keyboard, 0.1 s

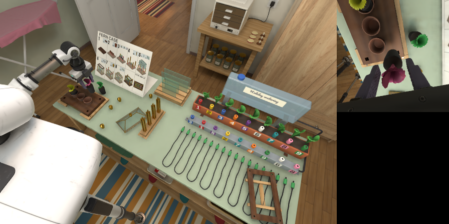R -448 745 695, 0 100 0, 50 0 87, 49. Base. Camera 916, 1 83 56, 100 -1 0

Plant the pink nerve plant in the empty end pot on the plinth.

> a10 f10 s8 x1
